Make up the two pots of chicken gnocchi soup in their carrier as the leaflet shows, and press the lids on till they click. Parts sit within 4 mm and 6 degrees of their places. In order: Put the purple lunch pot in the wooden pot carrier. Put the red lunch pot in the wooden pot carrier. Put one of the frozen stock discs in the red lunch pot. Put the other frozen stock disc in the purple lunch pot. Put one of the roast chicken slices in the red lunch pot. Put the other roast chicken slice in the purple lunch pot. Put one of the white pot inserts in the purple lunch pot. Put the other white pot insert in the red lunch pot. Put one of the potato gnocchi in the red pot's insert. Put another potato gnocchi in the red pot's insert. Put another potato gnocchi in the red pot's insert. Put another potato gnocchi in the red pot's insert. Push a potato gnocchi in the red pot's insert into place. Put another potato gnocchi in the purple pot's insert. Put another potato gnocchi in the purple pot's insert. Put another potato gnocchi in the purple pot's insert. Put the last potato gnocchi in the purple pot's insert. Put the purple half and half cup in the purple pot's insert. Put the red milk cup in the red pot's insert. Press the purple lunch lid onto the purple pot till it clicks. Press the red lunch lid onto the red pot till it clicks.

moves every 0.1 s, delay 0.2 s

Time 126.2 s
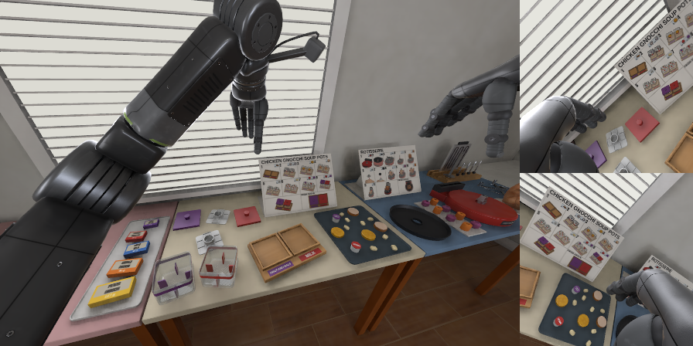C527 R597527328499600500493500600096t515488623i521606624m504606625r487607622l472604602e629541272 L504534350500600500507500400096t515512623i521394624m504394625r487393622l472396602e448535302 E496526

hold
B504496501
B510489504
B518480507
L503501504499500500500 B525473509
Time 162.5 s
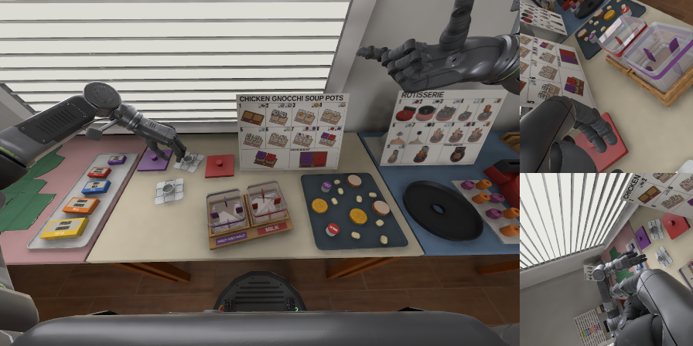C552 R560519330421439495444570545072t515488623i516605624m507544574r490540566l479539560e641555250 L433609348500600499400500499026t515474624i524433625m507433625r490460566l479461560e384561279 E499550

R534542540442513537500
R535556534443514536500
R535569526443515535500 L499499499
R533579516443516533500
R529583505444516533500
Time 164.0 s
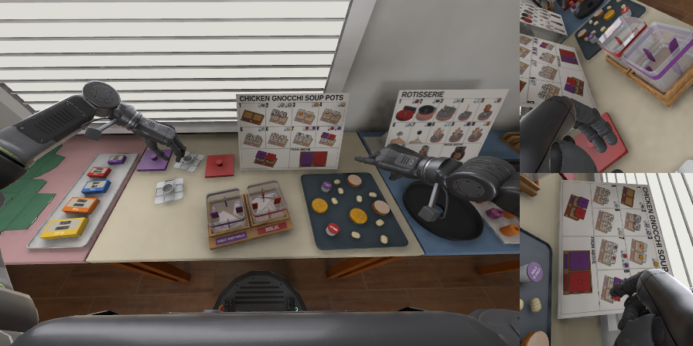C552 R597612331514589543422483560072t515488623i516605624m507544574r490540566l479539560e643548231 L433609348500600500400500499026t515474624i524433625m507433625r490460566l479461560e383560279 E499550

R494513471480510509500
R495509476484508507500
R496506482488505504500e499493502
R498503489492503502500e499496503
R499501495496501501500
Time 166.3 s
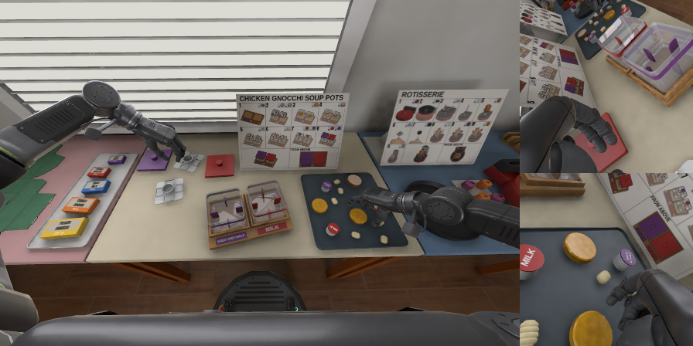C552 R593642311500600500438500579049t515503624i516590625m507544574r490540566l479539560e643555236 L433609348500600500400500499026t515474624i524433625m507433625r490460566l479461560e383560279 E499550

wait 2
Ri499499500
hold
Rt500506500i500493500
Rt500511500i500488500
R499499500500501500500t500512500i500487500
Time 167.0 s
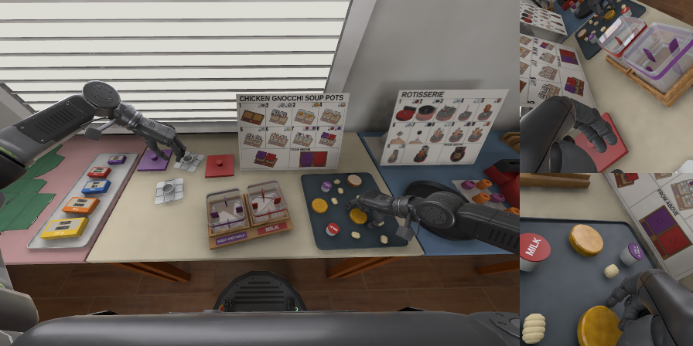C552 R593645311500600500438500578046t515505624i515588625m507544574r490540566l479539560e643556237 L433609348500600500400500499026t515474624i524433625m507433625r490460566l479461560e384560279 E499550

Rt500510500i500494500
Rt500499500i500499500
Rt500503500i501495500m500500499r500500499l500500499
R499493500500499500500t500507499i501489499m500500497r500500497l500500497
R498482500500498500500t500511499i501488499l501500497
R490470504500496500500m500500497r500500497
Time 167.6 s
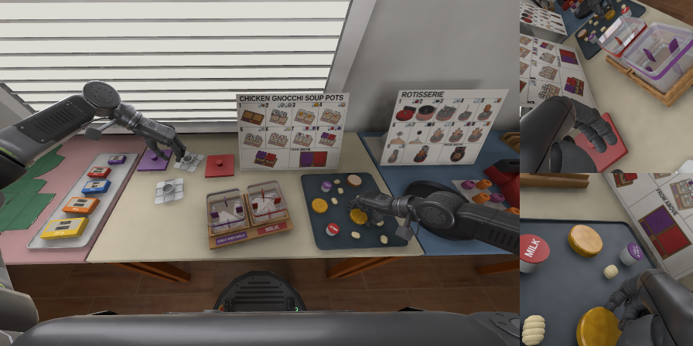C552 R593644311500600500439500579035t515512625i515580625m507544574r490540566l479539560e643556236 L433609348500600500400500499026t515474624i524433625m507433625r490460566l479461560e384560279 E499550

R476464508500495500500t501513499i501488499m500500497r500500497l501501497
R463465513500494500500m500500497
R454472516500494500500m500500497r500500497
R449479518500494500500m500500497r500500497l500500498
R446483517500494500500
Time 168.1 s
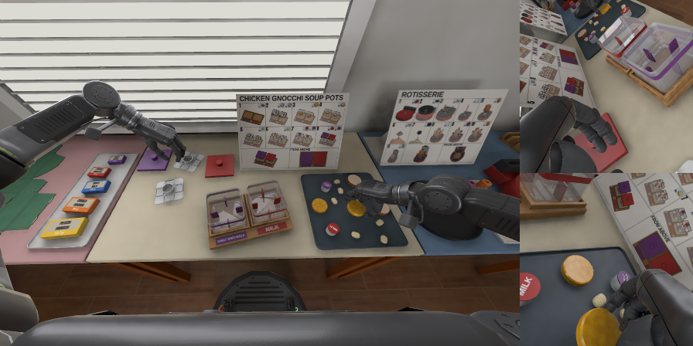C552 R582630316500600500432500574033t515513624i515578626m507544569r490540561l479540555e643560241 L433609348500600500400500499026t515474624i524433625m507433625r490460566l479461560e384560279 E499550

R444485515500494500500m500500497r500501497l500500498e482538545
R444486511500494500500
R443486506501493501500m500500497l500501498
R443486502501493501500
R443486498500494500500m500501498r500501499l500501499
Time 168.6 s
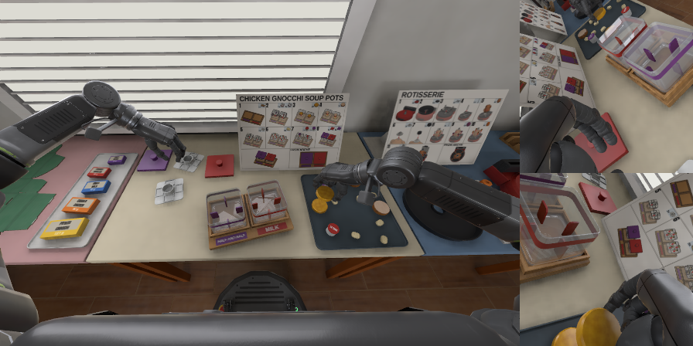C552 R554622323500600499425500566033t515513625i515578626m507544565r490541557l479540552e633580263 L433609348500600500400500499026t515474624i524433625m507433625r490460566l479461560e384560279 E499550

R444487495500494500500
R445488493500494500500
R447491492500494500500r499502499l500501500
R454496492501495501500
R466504493501496501500
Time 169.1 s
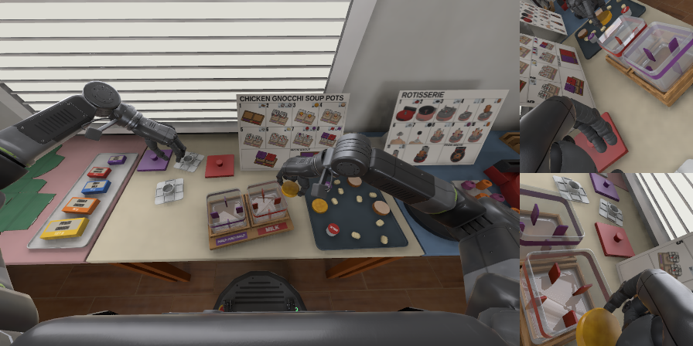C552 R525616322500600499418500557034t515513625i515578626m507545563r490541556l478541551e613589285 L433609348500600499400500499026t515474624i524433625m507433625r490460566l479461560e384560279 E499550

R480507495
R493504497500499500500
R500501499
hold
hold
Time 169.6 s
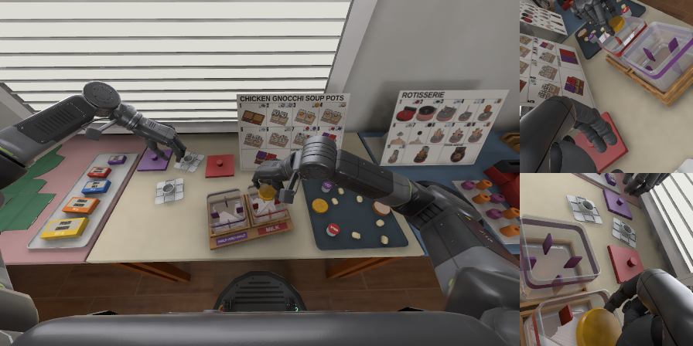C552 R512617320500600500415500553034t515513625i515578626m507545563r490543556l478542551e606593289 L433609348500600500400500499026t515474624i524433625m507433625r490460566l479461560e384560279 E499550

hold
hold
hold
R502499498
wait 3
R500507499
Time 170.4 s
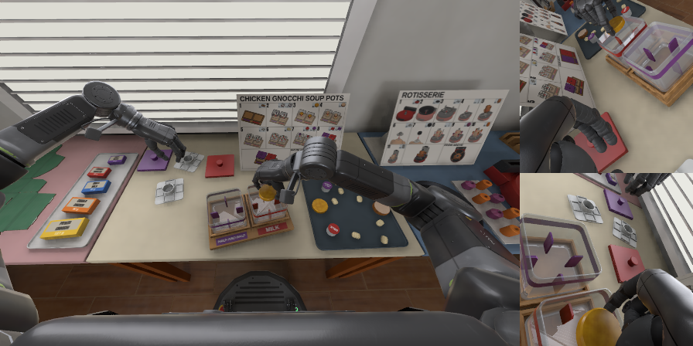C552 R512618320500600500415500553034t515513625i515578626m507545563r490543556l478542551e606593289 L433609348500600499400500499026t515474624i524433625m507433625r490460566l479461560e384560279 E499550

R500515500
R500519500
R500521500
R500529499
R501536499
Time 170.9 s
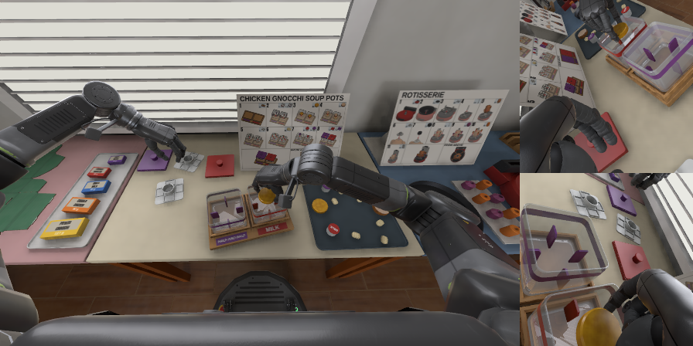C552 R512625320500600500415500553034t515513625i515578626m507545563r490543556l478542551e606596287 L433609348500600499400500499026t515474624i524433625m507433625r490460566l479461560e384560279 E499550

R501533499
R501524499
R501512499
hold
hold
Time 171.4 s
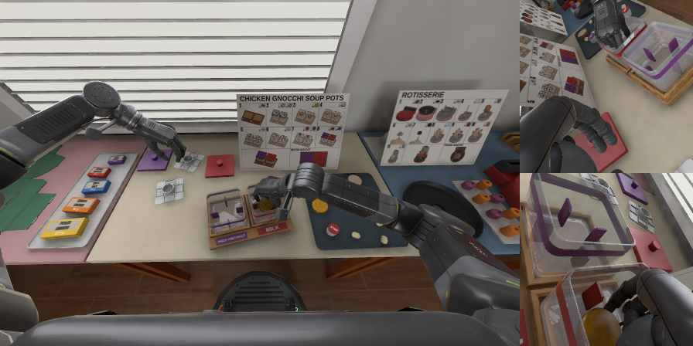C552 R512639320500600500415500553034t515513625i515578626m507545563r490543556l478542551e606602282 L433609348500600499400500499026t515474624i524433625m507433625r490460566l479461560e384560279 E499550

hold
Rt500506499i500494499
Rt499500500i500499500
Rt500499500i500501500
Rt500499500i500502500
Rt500498500i500502500
R500497499t500497500i500503500
R500485499t500496500i500505500m500499504r500499504l501498502e501492507
R501471499t500499500m500499506l500499503
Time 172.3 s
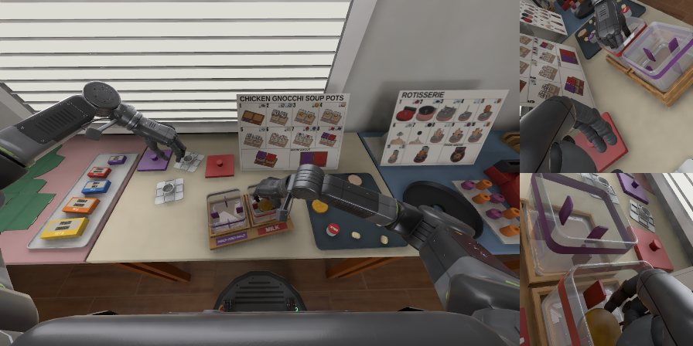C552 R512639320500600500415500553038t515510624i515581626m507545563r490543556l478542551e606602282 L433609348500600499400500499026t515474624i524433625m507433625r490460566l479461560e384560279 E499550

R501457499r500498507l501498505
R501449499m500500506r500500504l500500504
R503445499500501500500m500500506r500501503l500500502
R507447499500503500500r500500502l500500502
R520456500499504500500r500500502
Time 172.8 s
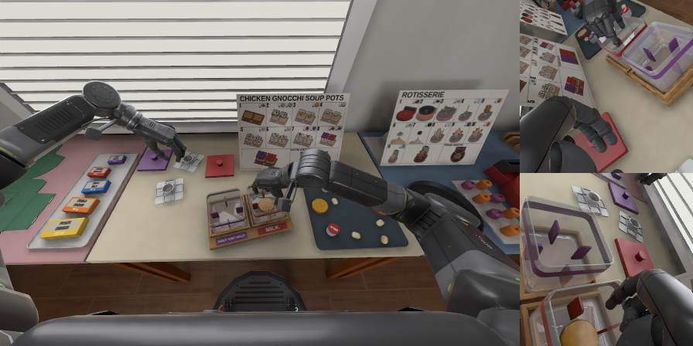C552 R512621320500600500415499553041t515508624i515586625m507544570r490541563l478540556e606592289 L433609348500600499400500499026t515474624i524433625m507433625r490460566l479461560e384560279 E499550

R534470501499505500500
R545494501500505500500r500499501l501500501
R549514501500505500500m500500501r500499501
R547528501500504500500l500500501
R545532501500504500500r500499501l500499501
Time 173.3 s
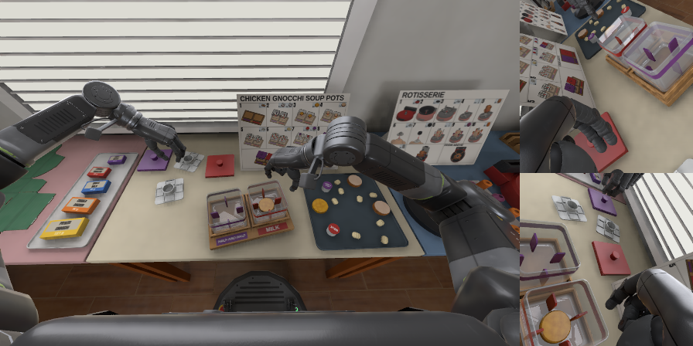C552 R527607320500600500420500559041t515508624i515586625m507544574r490541565l479540558e619585281 L433609348500600499400500499026t515474624i524433625m507433625r490460566l479461560e384560279 E499550

R544534501500505500500
R543533501500505499500
R542532500500505499500
R539530500500504500500
R532525500500503500500
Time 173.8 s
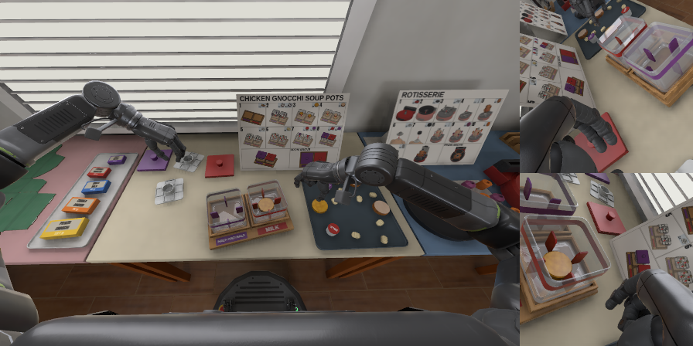C552 R549624321500600500425500566041t515508624i515586625m507544575r490540566l478539559e633582261 L433609348500600500400500499026t515474624i524433625m507433625r490460566l479461560e384560279 E499550

R524518500500503500500
R513509500
hold
hold
hold
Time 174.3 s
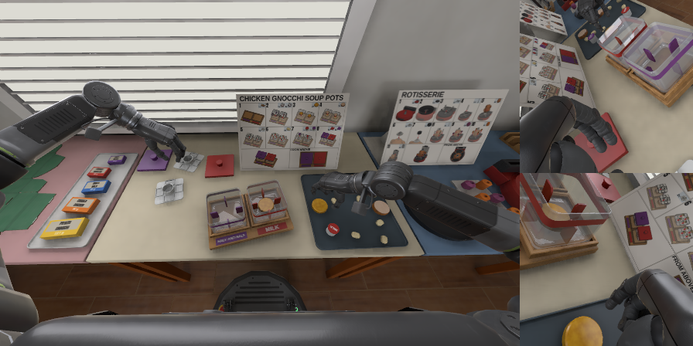C552 R561634322500600500428500569041t515508624i515586625m507544575r490540566l478539559e637578253 L433609348500600500400500499026t515474624i524433625m507433625r490460566l479461560e384560279 E499550

hold
hold
R499499500
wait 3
R500513499t500496500i500504500
R500525499
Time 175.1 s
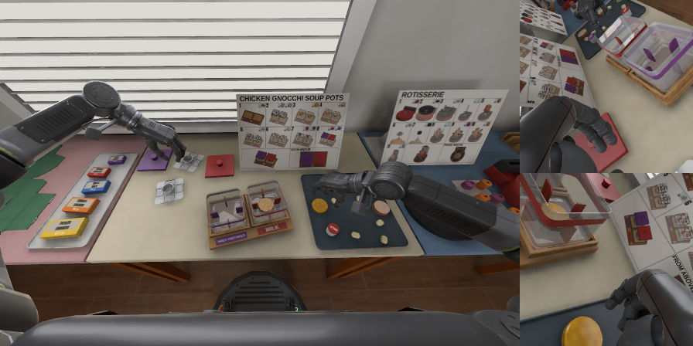C552 R561634322500600500428500569041t515508624i515586625m507544575r490540566l478539559e637579254 L433609348500600500400500499026t515474624i524433625m507433625r490460566l479461560e384560279 E499550

R500528499
R501521500
R501512499
hold
hold
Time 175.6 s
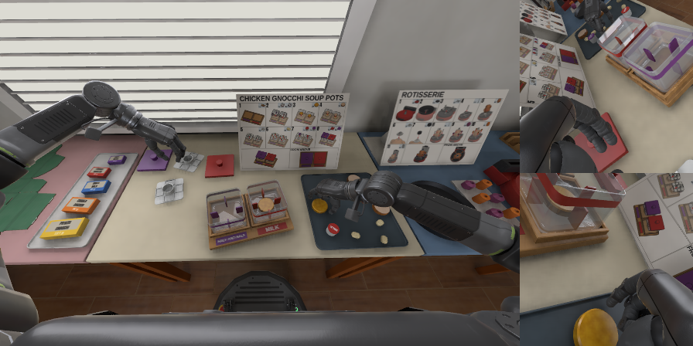C552 R561644322500600499428500569047t515505624i515589626m507544575r490540566l478539559e635583253 L433609348500600500400500499026t515474624i524433625m507433625r490460566l479461560e384560279 E499550

Rt500502500i500498500
R500499500t500508500i500492500
Rt500512500i500489500
Rt500511500i500489500
Rt501500500i500499500
R500498499t501503500i501495500m500500498r500500499l501500499
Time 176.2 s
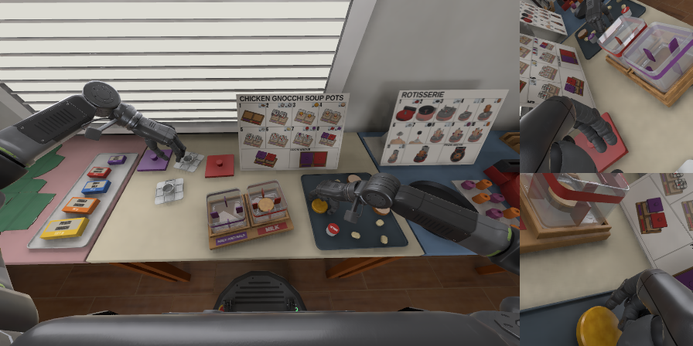C552 R561645322500600500428500569035t515513625i514582626m507544575r490540566l478539559e635583253 L433609348500600500400500499026t515474624i524433625m507433625r490460566l479461560e384560279 E499550

R499488499t501508499i502491499m500500497r500500497l501500497
R498475499501499499500t500511499i501490499m500500497
R494462499501497499500t500513498i501488498m500500497r500500497e503486506
R487454498500497500500m500500497r500500497l501501497
R475454497499497501500i501488499m500500497
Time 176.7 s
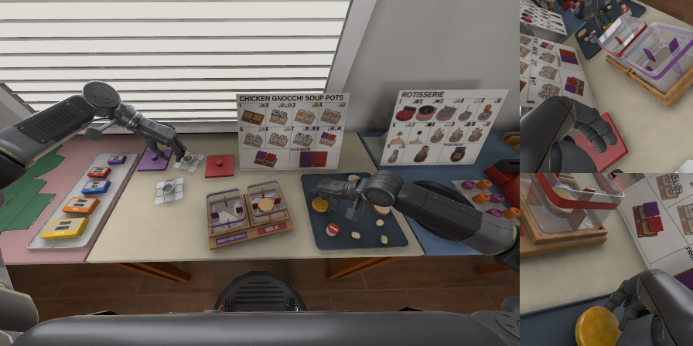C552 R561638322501600500427500569033t515514624i515580625m507544572r490540563l479539557e636580254 L433609348500600499400500499026t515474624i524433625m507433625r490460566l479461560e384560279 E499550

R465459495499496500500m500500497r500500497
R456469494500496500500m500500497r500501497l500500498
R450478493500496500500
R446487492500497500500t501512499m500500497r500501497l500500498
R446493492500497500500
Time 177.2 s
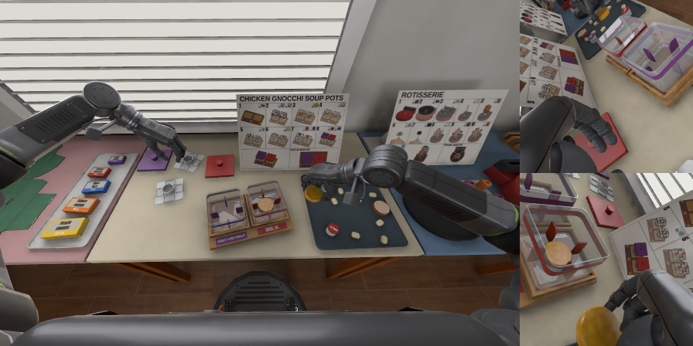C552 R544619320500600500423500564033t515514624i515580625m507544567r490540559l479540553e628584269 L433609348500600500400500499026t515474624i524433625m507433625r490460566l479461560e384560279 E499550

R445495492500496500500
R445495492500496500500m500501498r500501499l500501499
R446495492500497500500
R445495492501497501500e450507532
R445496492501496501500r499501499l500501500
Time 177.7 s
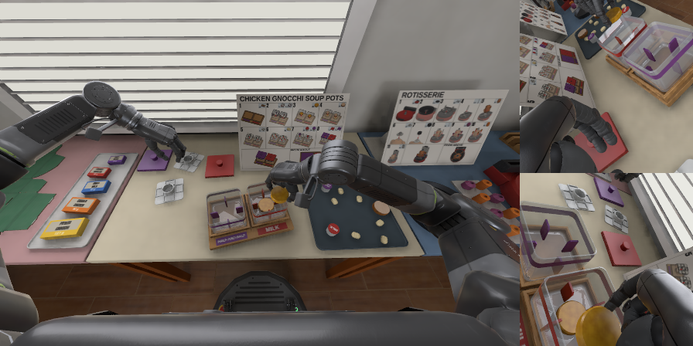C552 R516615316501600500419501559033t515514624i515580625m507545564r490541557l479540551e606593289 L433609348500600499400500499026t515474624i524433625m507433625r490460566l479461560e384560279 E499550

R447496492500496500500
R449498492500497500500
R453502492500497501500
R464507494501497501500
R476510495
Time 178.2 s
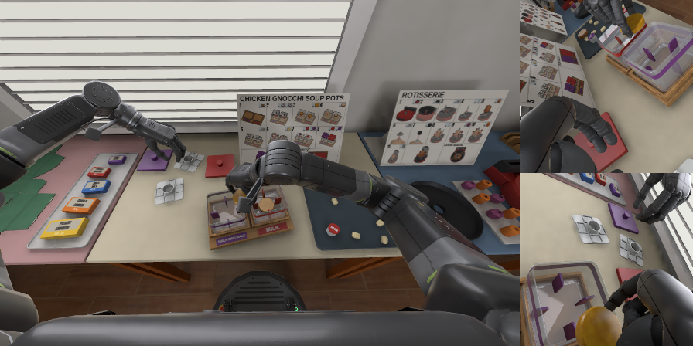C552 R488614313501600500416501554033t515514624i515580625m507545563r490542556l478542551e580595300 L433609348500600499400500499026t515474624i524433625m507433625r490460566l479461560e384560279 E499550

R489507497
hold
hold
hold
hold
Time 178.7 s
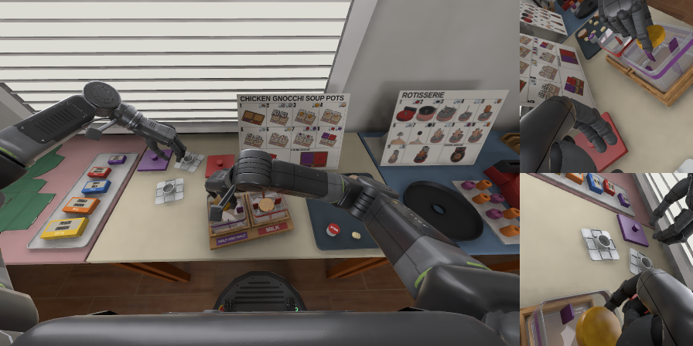C552 R479618311500600500415500552033t515514624i515580625m507545563r490542556l478542551e574597300 L433609348500600500400500499026t515474624i524433625m507433625r490460566l479461560e384560279 E499550

hold
hold
R502499499
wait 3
R501507499
R501515500
